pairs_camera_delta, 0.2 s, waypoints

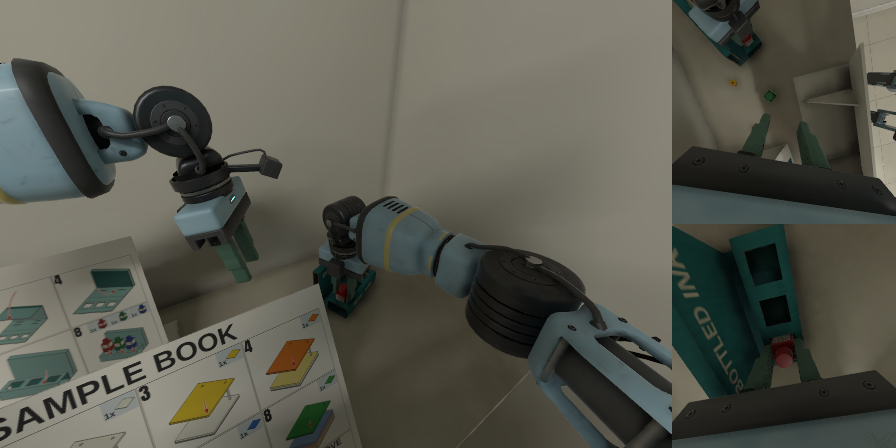R 19 164 614, 0 87 50, 84 27 -47, 29. L -138 61 385, 21 84 51, 5 51 -86, 38. Base. Head -3 30. Camera 503, 0 -86 -51

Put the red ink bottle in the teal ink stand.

R: position x=+0 y=+2 z=+1 grip=-5 | L: position x=-1 y=+0 z=-1 rotation rx=+0.3 ry=-0.5 rz=-0.1 | base forward=+0 left=+0 turn_left=+0.0
